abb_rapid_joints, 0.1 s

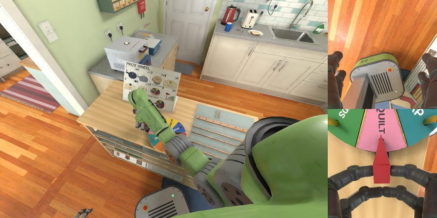R joints -18 8 45 52 130 134 7, 535 -31 917, -1 -2 -100, -78 62 -1, 17, tips 19 -17 128, 18 17 128, -18 6 126, -18 -6 126. L joints 69 -14 -9 104 151 96 -115, 161 428 688, 1 0 -100, 95 -30 1, 126, tips 18 74 147, 18 -74 147, -18 -74 147, -18 74 147. Torso joints 774. Base. Head -20 52. Camera 99 11 1617, 58 -23 -78, -34 -94 2
T_ROB_R: MoveAbsJ [-17.8,7.7,44.9,52.3,130.4,133.9,6.8], vmax, fine, tool0;
T_ROB_R: g_MoveTo 17.1;
T_ROB_R: Set_thumb [18.7,-16.6,128.4];
T_ROB_R: Set_index [18.4,16.5,127.6];
T_ROB_R: Set_middle [-18.4,6.4,126.3];
T_ROB_R: Set_ring [-18.4,-6.4,126.2];
T_ROB_L: MoveAbsJ [68.9,-13.6,-9.4,104.2,150.9,95.6,-115.5], vmax, fine, tool0;
T_ROB_L: g_MoveTo 126.1;
T_ROB_L: Set_thumb [18.4,74.0,146.6];
T_ROB_L: Set_index [18.4,-74.1,146.5];
T_ROB_L: Set_middle [-18.4,-74.0,146.6];
T_ROB_L: Set_ring [-18.4,74.1,146.5];
Set_torso [773.6];
Set_base [0.0,0.0,0.0];
Set_head [-20.0,52.1];

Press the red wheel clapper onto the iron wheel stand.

T_ROB_R: MoveAbsJ [-17.6,7.3,43.2,53.0,132.2,131.8,8.1], vmax, fine, tool0;
T_ROB_R: g_MoveTo 0.6;
T_ROB_R: Set_thumb [18.7,-3.0,123.0];
T_ROB_R: Set_index [18.4,-5.0,117.7];
T_ROB_R: Set_middle [-18.4,-3.6,119.8];
T_ROB_R: Set_ring [-18.4,3.6,119.7];
T_ROB_L: MoveAbsJ [68.7,-13.7,-9.3,104.4,150.7,95.9,-115.4], vmax, fine, tool0;
Set_torso [772.7];
